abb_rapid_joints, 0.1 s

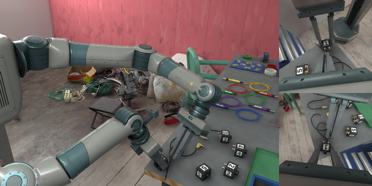R joints 62 -16 -69 70 -130 76 7, 583 347 26, 17 46 -87, 94 -34 0, 39. L joints 76 57 -82 72 -66 88 -98, 615 402 38, -19 -47 -86, -93 37 0, 9. Torso joints 644. Camera 974 -295 705, -53 70 -47, 80 60 1
T_ROB_R: MoveAbsJ [62.4,-16.3,-69.0,70.4,-129.6,75.7,6.6], vmax, fine, tool0;
T_ROB_R: g_MoveTo 39.1;
T_ROB_L: MoveAbsJ [76.3,56.5,-81.9,72.3,-66.1,88.0,-98.0], vmax, fine, tool0;
T_ROB_L: g_MoveTo 9.0;
Set_torso [644.3];

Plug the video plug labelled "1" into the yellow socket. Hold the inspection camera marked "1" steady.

T_ROB_R: g_MoveTo 29.4;
T_ROB_L: MoveAbsJ [76.2,56.7,-81.9,72.9,-66.0,87.8,-97.3], vmax, fine, tool0;
T_ROB_L: g_MoveTo 0.3;
